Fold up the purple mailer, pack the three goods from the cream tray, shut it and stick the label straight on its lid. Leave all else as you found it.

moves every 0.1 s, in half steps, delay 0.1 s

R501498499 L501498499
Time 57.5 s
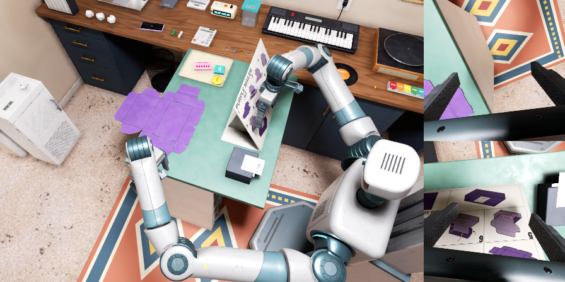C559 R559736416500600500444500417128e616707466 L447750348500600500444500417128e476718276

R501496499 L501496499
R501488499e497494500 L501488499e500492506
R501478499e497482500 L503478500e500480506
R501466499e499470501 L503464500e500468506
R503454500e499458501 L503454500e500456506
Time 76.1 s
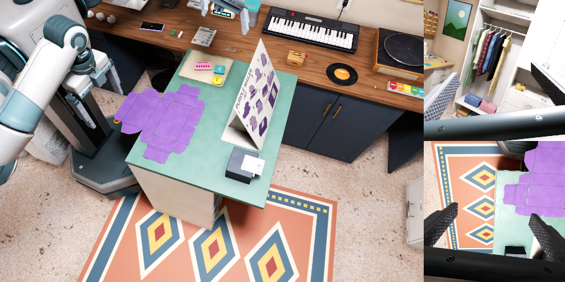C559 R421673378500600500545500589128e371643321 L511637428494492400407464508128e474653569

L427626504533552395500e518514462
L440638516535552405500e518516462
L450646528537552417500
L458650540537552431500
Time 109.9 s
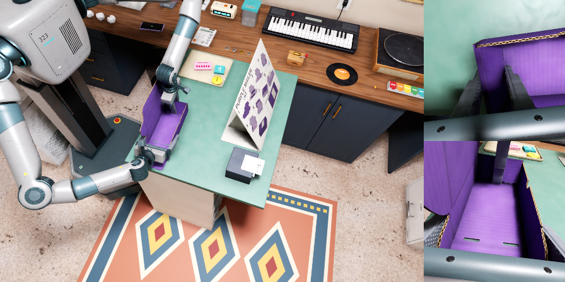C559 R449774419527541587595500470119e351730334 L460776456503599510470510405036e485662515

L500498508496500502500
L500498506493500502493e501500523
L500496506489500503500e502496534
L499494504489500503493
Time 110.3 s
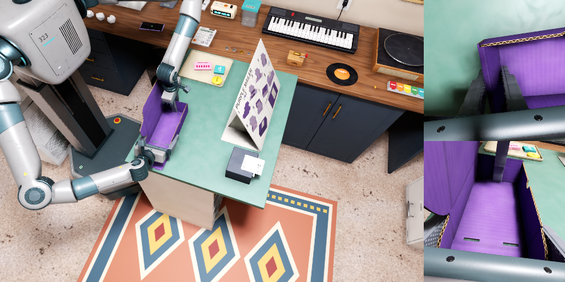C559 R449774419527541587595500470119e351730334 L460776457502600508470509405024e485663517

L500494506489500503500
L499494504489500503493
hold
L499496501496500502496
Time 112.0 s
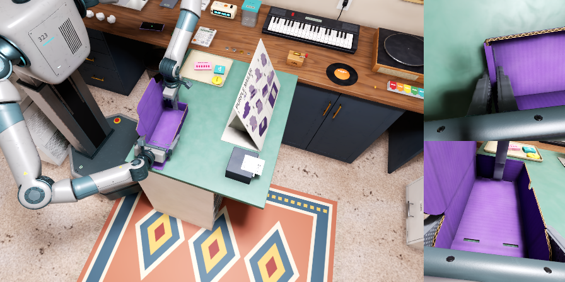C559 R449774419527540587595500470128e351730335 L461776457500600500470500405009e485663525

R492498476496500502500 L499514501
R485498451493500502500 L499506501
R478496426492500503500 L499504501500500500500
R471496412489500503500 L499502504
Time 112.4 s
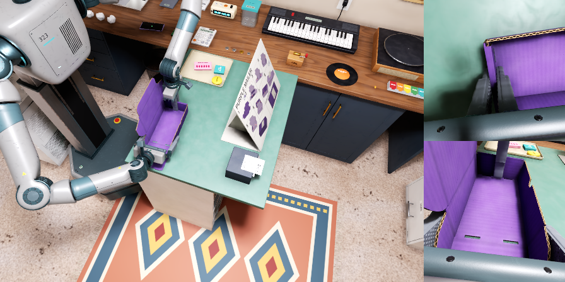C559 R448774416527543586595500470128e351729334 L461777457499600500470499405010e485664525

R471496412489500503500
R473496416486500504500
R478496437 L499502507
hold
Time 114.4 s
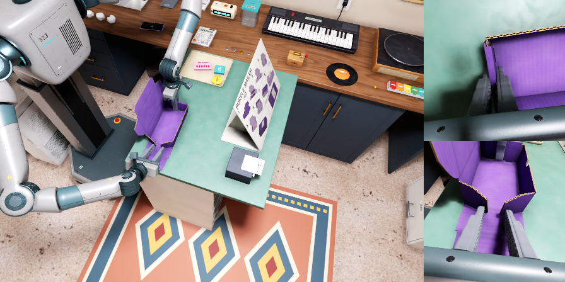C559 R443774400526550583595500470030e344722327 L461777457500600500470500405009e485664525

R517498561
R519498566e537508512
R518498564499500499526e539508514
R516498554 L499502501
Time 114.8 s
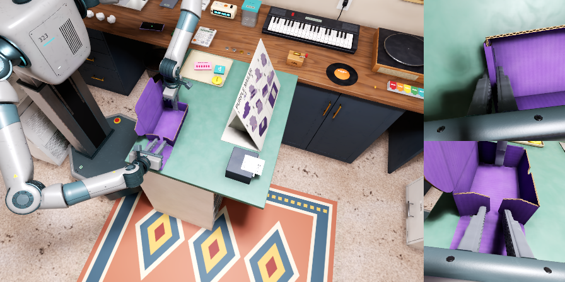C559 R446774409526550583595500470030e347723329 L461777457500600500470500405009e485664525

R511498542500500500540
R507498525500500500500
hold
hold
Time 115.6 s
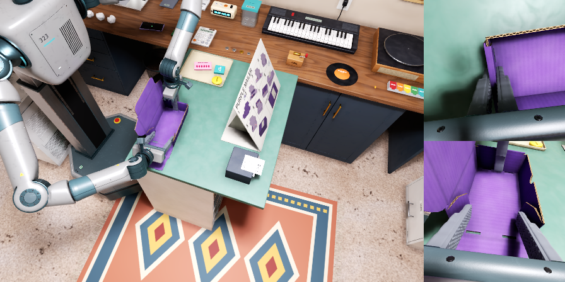C559 R448774415526550583595500470080e352724330 L461777457500600500470500405009e485664525

R499498501500500500490
R499498501500500500490
R499500501500500500490
R499500501500500500490
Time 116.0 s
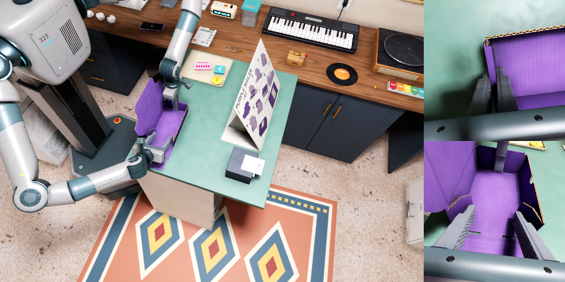C559 R448774416526550583595500470059e352724330 L461777457500600500470500405009e485664525

R499500501500500500490
R499498501500500500490
R499498501500500500490
hold
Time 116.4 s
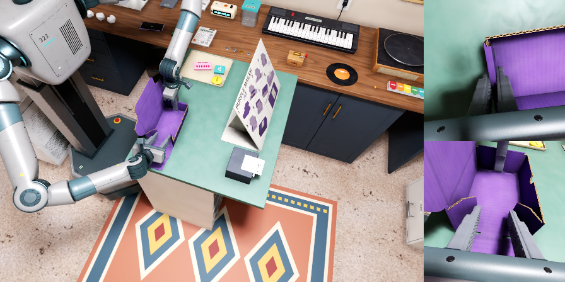C559 R448774416526550583595500470039e352724330 L461777457500600500470500405009e485664525

hold
R499494501500500500490
R499472501500500500490
R500444500500500500490
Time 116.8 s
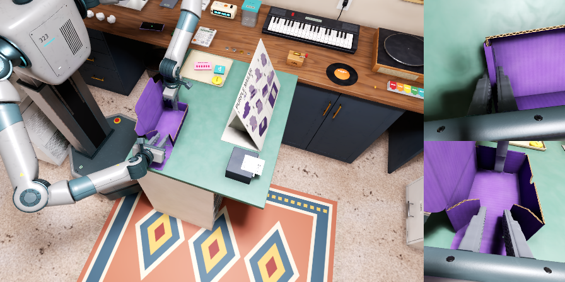C559 R448774416526550583595500470029e352724330 L461777457500600500470500405009e485664525

R498418496500500500471
R497408494
R496426496
hold
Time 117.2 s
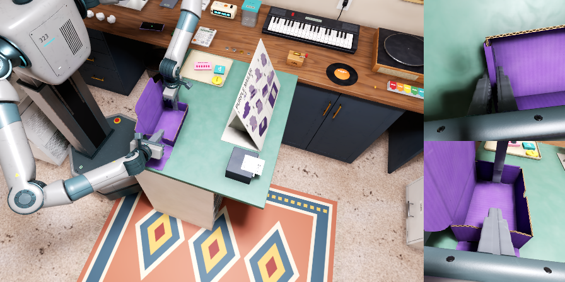C559 R448762415526550583595500470000e352720327 L461777457500600500470500405009e485664525

R497480500
hold
hold
hold
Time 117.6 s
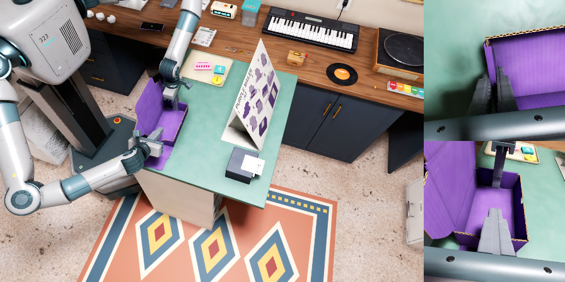C559 R447759415526550583595500470000e352717326 L461777457500600500470500405009e485664525

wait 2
R492496482501508514500
R487492461503518527500
R481488443503524538500
R478488435502528542500
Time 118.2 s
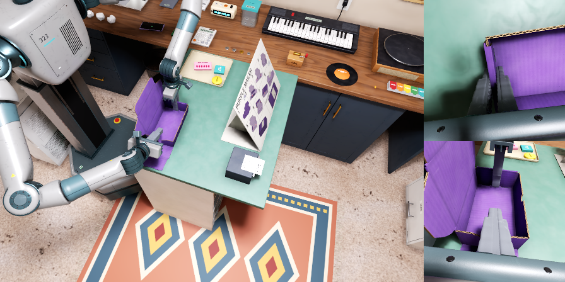C559 R447758413526551582594505467000e351716325 L461777457500600500470500405009e485664525

R479488433504528544500
R479488433505528545500
R478490435505528545500
R478492435505528545500
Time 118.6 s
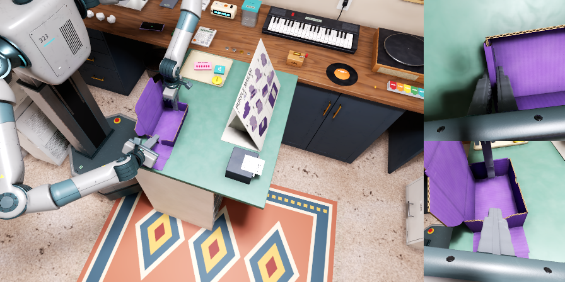C559 R444757402526555580585527454000e346710320 L461777457500600500470500405009e485664525

R478498437505530545500
R480504439504532544500
R480512442504532544500
R480516444504532544500
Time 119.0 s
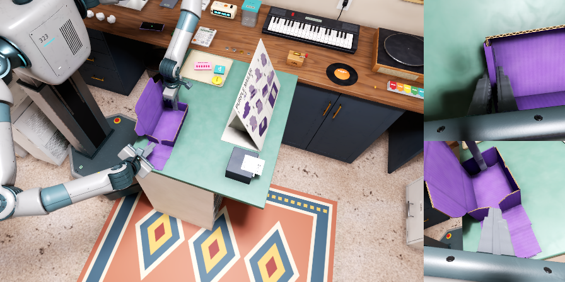C559 R440756392525558577567547443000e343705317 L461777457500600500470500405009e485664525

R482520446504532544500e487474488 L499502501497500500500
R483524447504534541500 L500502503496500502500
R483526447504534541500 L500502503493500502500
R485526448504534541500 L499502504492500503500
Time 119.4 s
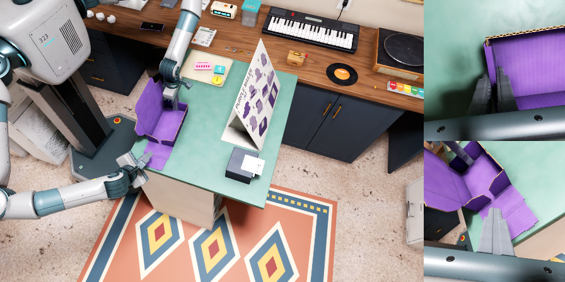C559 R437759383524562574544561434000e340701315 L461777457499600499470499405009e485664526

R483528453502534542500 L499502504490500502500
R485534460502534542500 L499502504490500502500
R488542468504534541500 L499502504492500503500
R490550475504534541500 L500502503492500503500
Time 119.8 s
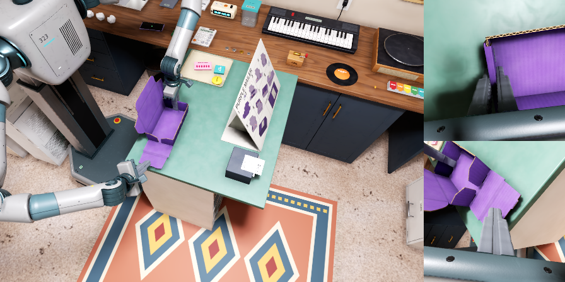C559 R435764376523566571517570430000e338698314 L461777457498600495470494405009e485665530

R493556483502536540500
R497556492502534537500 L499502501
R502542510500526527500
R509524529
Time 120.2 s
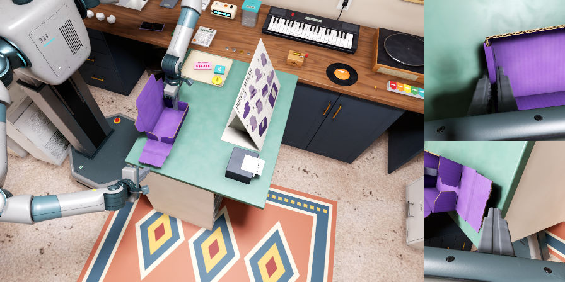C559 R434772372522569569488572431000e339699315 L461777457497600491470491405009e485666533

R512508546
R514496553
R512478546496500502500
R509460538492500503514
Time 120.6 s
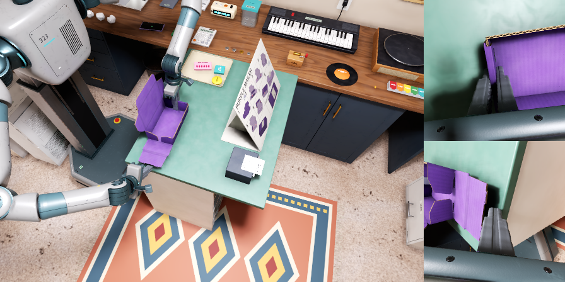C559 R436775377521571567479571432000e342701316 L461777457497600491470491405009e485666533

R509444532485500505510 L499502501501500499500e502496489
R509434535478500507506 L499502501504500498500
R512430543471500509500 L499502501507500498500
R513430552467500510511e578432503 L499502501508500497500
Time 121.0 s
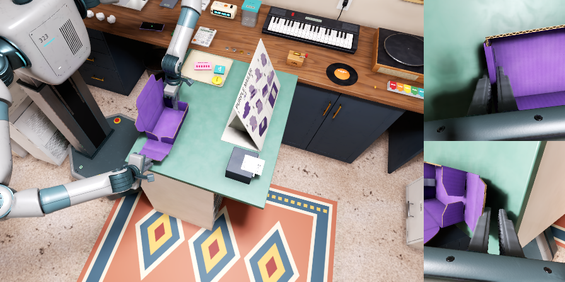C559 R437769382520575563477566428019e346696315 L461777457497600492470491405009e485665532

R517436561464500510500e593434511 L499502501508500497500
R519444568462500512510 L499502501508500497500
R521458570467500510500 L499502501508500497500
R521472570469500510508 L499502501508500497500
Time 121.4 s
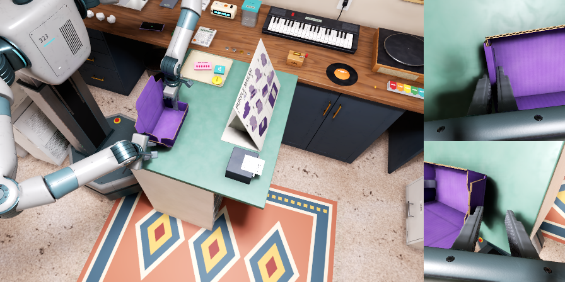C559 R440759391515587548474550417040e358686316 L461777457498600496470495405009e485664528

R521486570474500508500
R519496568475500507505
R518510564479500505500
R514522559482500505500
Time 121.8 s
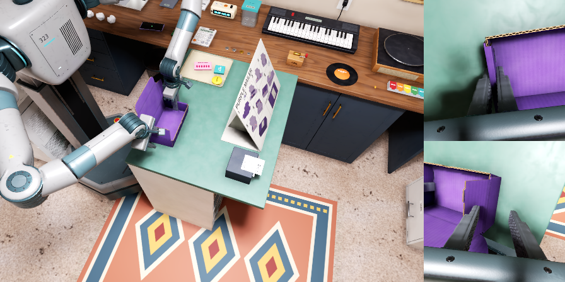C559 R443756401510594534472535411052e374681322 L461777457499600499470499405009e485664526

R513532552
R511536542492498503500
R507538531493498502500
R504536520492500503497
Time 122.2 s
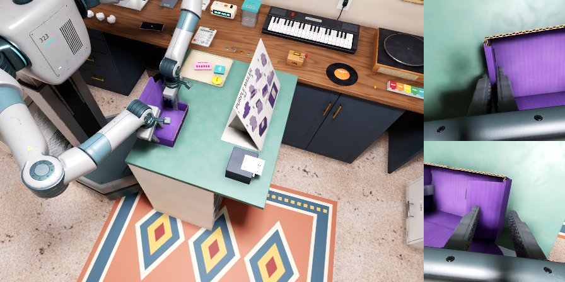C559 R446760409508596526471527408052e385682329 L461777457500600499470499405009e485664525

R502532513482500505500 L499502501500500500500
R500532508469500510492e568492556
R499534504461500511500e578484565
R499542501461500511494
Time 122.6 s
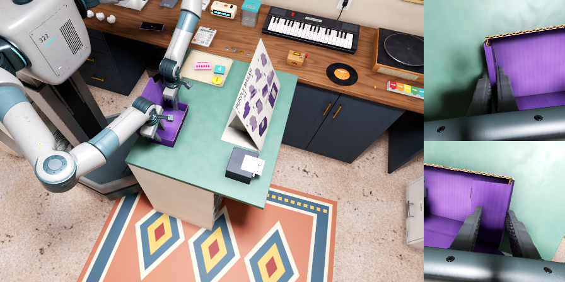C559 R446765411505598518470518406042e392683334 L461777457500600500470500405009e485664525

R496548496474500508500
R495552493485500505500
R495550490485500505500
R494542492482500505500
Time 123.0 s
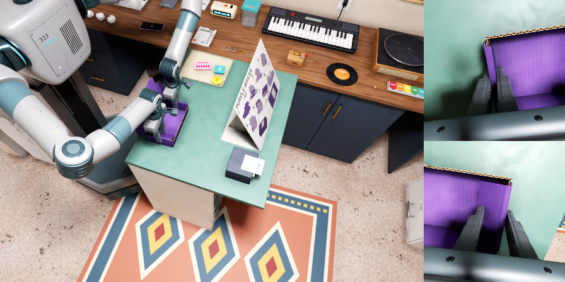C559 R446770411500600499470499405037e401682342 L461777458500600500470500405009e485664525

R497524494482500505500
R497512497 L497502500
hold
hold
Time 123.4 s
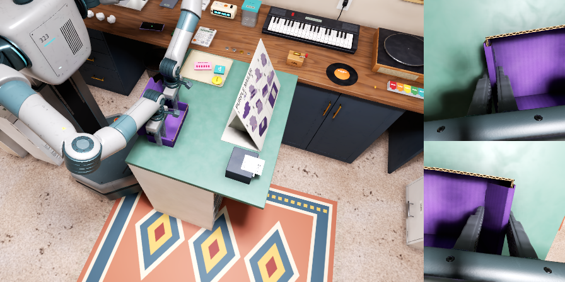C559 R446775410497600491470490405037e405684347 L461777458500600500470500405009e485664525

hold
R497502497500500500493
R495500493
R496498496504500498493
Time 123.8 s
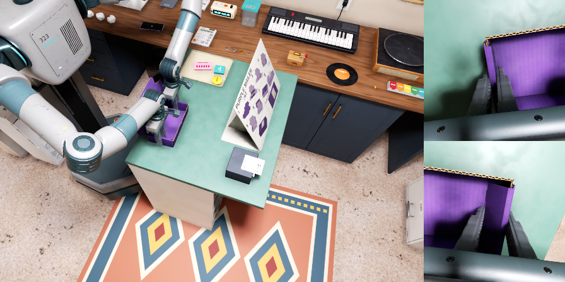C559 R446776409497599490470490405032e405684347 L461777458500600500470500405009e485664525

R496498496507500498500
R499496499510500498493
R497496497511500497500
R497494497511498497493
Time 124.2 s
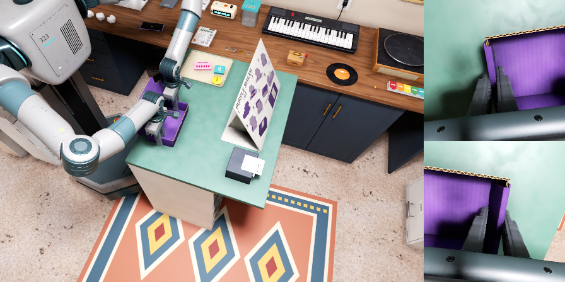C559 R445776408498600493470493405021e403684344 L461777458500600500470500405009e485664525

R497494497510500495500
R499496499508500497494
hold
R500496500501500499495
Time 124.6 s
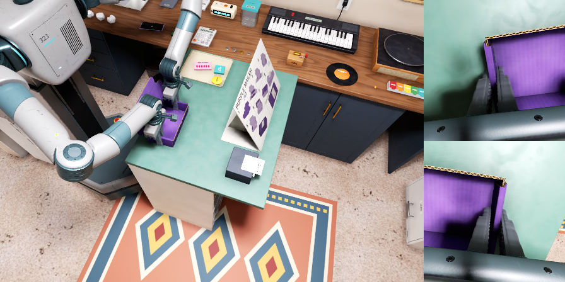C559 R445775408500600499470499405013e399685341 L461777458500600500470500405009e485664525

hold
R500496503500500500497
hold
hold
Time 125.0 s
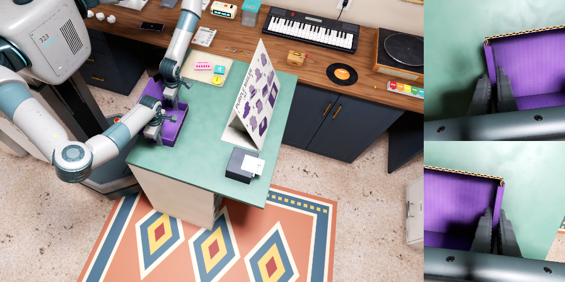C559 R445775407500600499470499405009e399685341 L461777458500600500470500405009e485664525

hold
R500504503 L497502497500500500505
R499512504
R499518504
R499520504
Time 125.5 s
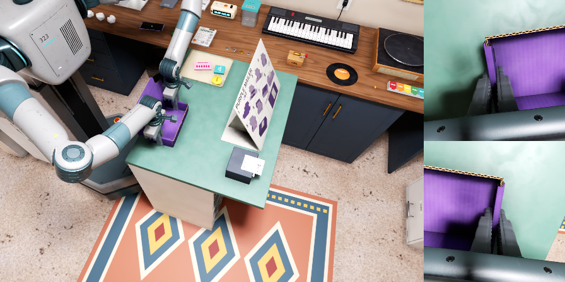C559 R445776407500600499470499405009e399685341 L461777458500600500470500405009e485663525

R499522504
R499520504501500499521 L497500497499500501521
R499510504 L497496497
R497494503 L500486500
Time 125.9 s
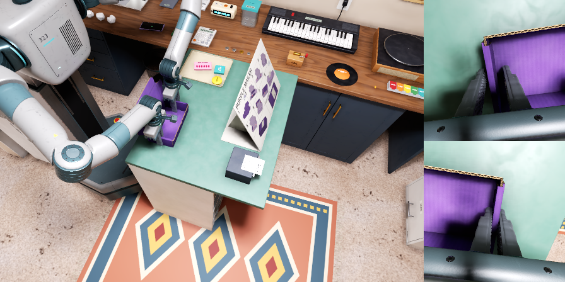C559 R445777408500600500470500405023e399685341 L460777457500600500470500405030e485664524

R500448500500500500500 L499454501
R499416499e502446491 L497422503e495446512
R497398500e504434490 L496402502e495432517
R497400500 L499402501e494432519
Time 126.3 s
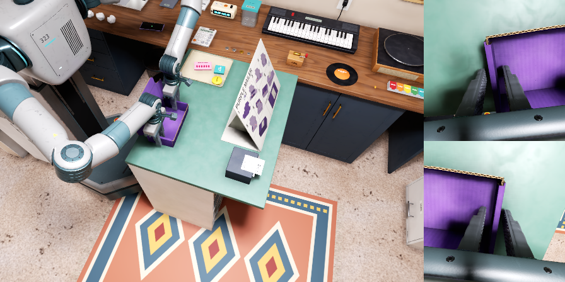C559 R445770408500600500470500405030e399683340 L461770457499600500470500405030e485661526

R497428500 L497430500
L499460501
hold
hold
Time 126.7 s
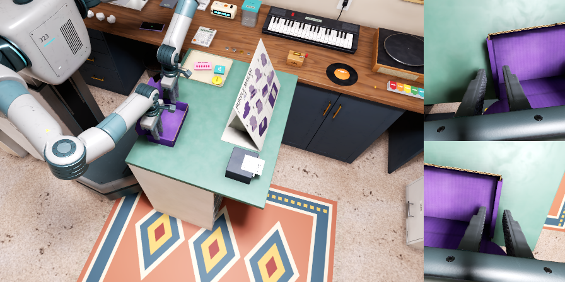C559 R445759408500600500470500405030e399675339 L461760458500600500470499405030e484652529

L497496500
R497498500500500500495 L497498500500500500495
hold
R497498500500500500495 L497498500500500500495
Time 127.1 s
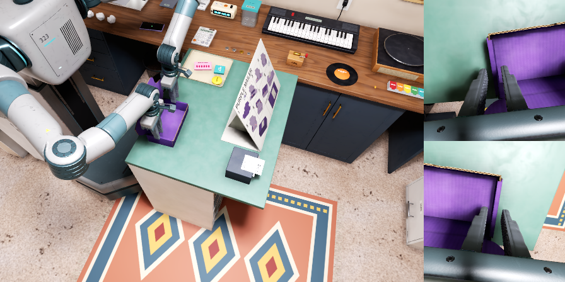C559 R445759408500600500470500405025e399674339 L461759458499600500470500405025e484651529

hold
R497498500500500500495 L497498500500500500495
hold
R497498500500500500495 L497498500501500499495
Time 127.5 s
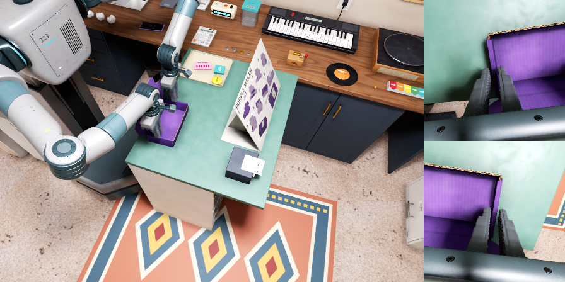C559 R445759408500600500470500405015e399674339 L461759458499600500470500405015e484651529

hold
R500500500500500500497 L500500500500500500497
hold
R499502501500500500497 L500502500500500500497
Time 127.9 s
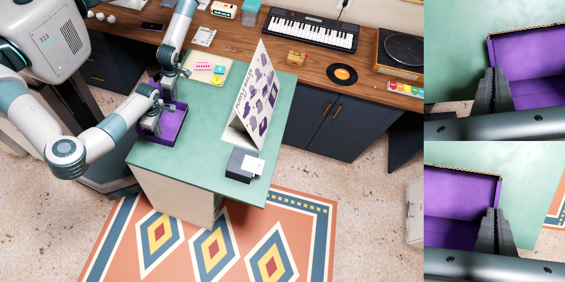C559 R445759408500600500470500405003e399674339 L461759457499600500470500405004e484651528

R499514501 L497514500
R497528503 L496528499
R499538501 L496538499
R499538501 L499538499
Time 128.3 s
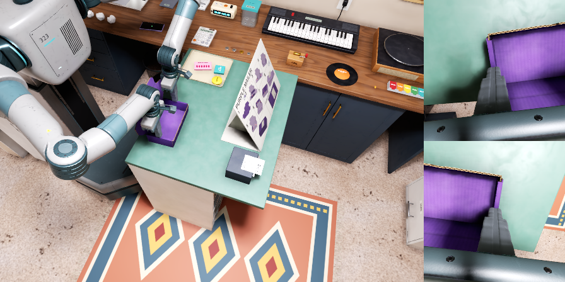C559 R445762408500600500470500405000e399675339 L461762458499600500470500405000e484653528

R497528500 L499526499
hold
hold
hold
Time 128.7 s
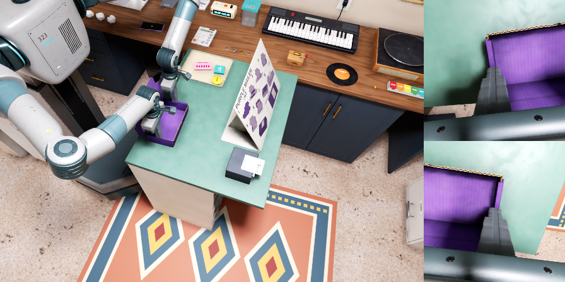C559 R445763408500600500470500405000e399677340 L461763457500600500470500405000e484655527

L499524501
hold
R497518500 L499518501
R497496500 L499498501e500494503
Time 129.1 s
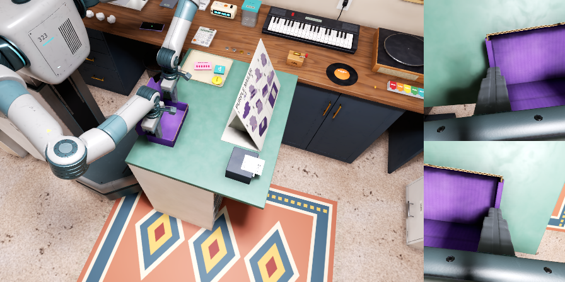C559 R445763408500600500470500405000e399678340 L460763457500600500470500405000e484655527

R496478496504500498500 L505478510e498480517
R492474482515496495500 L521466543500492500500e493470556
R487470467529494489500 L538458580499486499540e485468600
R479476454540494485500 L548466611499482499540e479486637
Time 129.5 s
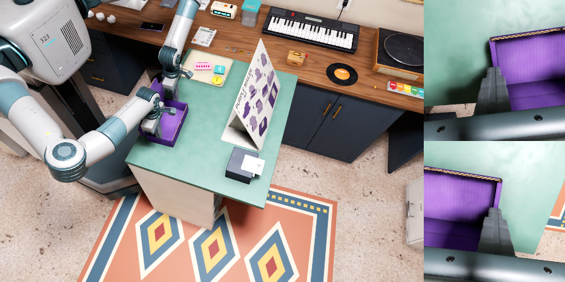C559 R445761407501600503471504404000e398677338 L463761460499600500471500404000e484653529

R477482447544492484500 L553482626500482500540e471516654
R482486446546492482500 L559498631500484500528e463530655
R483490444546492482540 L562508634501484501500
R485494448546492482540 L564512633500486500500e448538642
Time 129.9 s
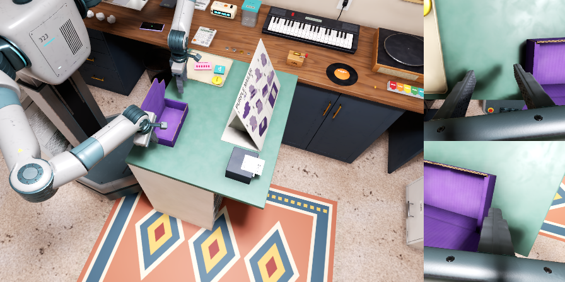C559 R442759399508596526476528407000e379679324 L471758479500600499480499402069e480653552

R485498451543490482540 L562512634501486499500e442538636
R488500462534482477540 L562512634501486499500e437538627
R494502473523476472540 L562512634501484499500e438528608
R498504485514470467540 L562514634503484500500e437522600
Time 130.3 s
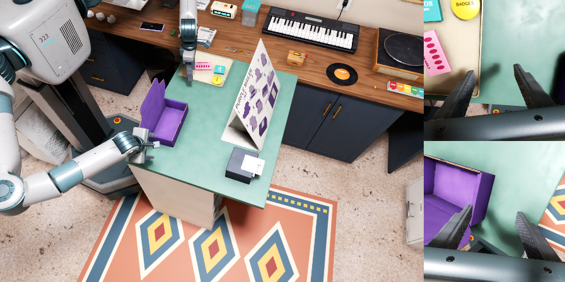C559 R440758392515587547486549414089e360685316 L481760499500600499488499401069e472658574

R498506490510468466540 L564512633501484499500e439518585
R497506492508466464500 L562514634500486500500e438514581
R497506492507468466500 L558512624500486500500
R497504494504478474500 L540508590
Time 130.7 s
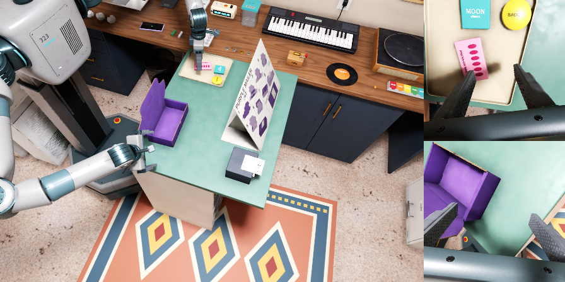C559 R440759390522581555510554417128e352689314 L491762519499600499496499400069e461661590

hold
L507500519
R499500499501498499500
hold
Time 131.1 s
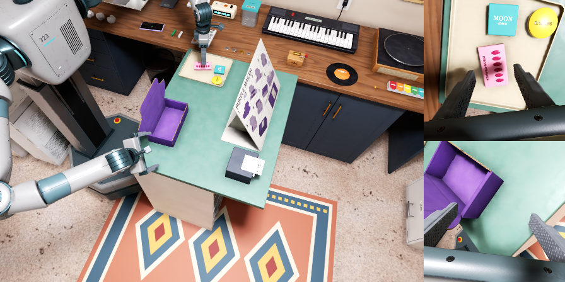C559 R440760390524578558521554418128e348691314 L496763528499600499499499400069e456662596

hold
hold
R499502499502490489500 L500520500
R497506497503480479500 L500540500
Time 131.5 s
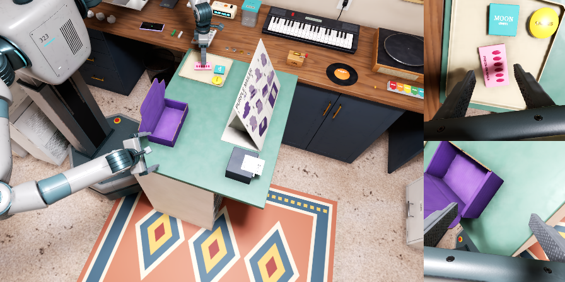C559 R440760390524578558522554419128e348691314 L496763528499600499499499400069e456662596

R497508494506470470500 L500556500e518526484
R497510494507466466500e483524504 L500558500e515530484
R497510494508466464500e479532505 L500556500
R496508496508466464500 L499548501
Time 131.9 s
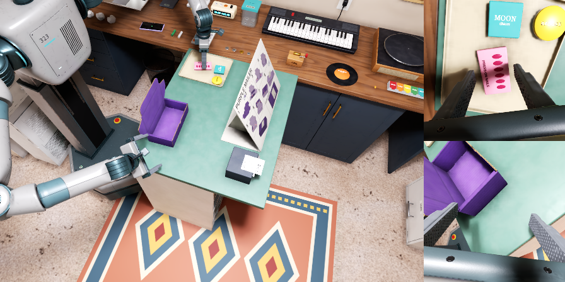C559 R440761389526572564541552425128e346694314 L496771528499600500499500400069e458665594

R494508497508466464500 L497536500
R496506499508466464500 L497518500501500499492
R496506502508466464500
R497506503508466464500
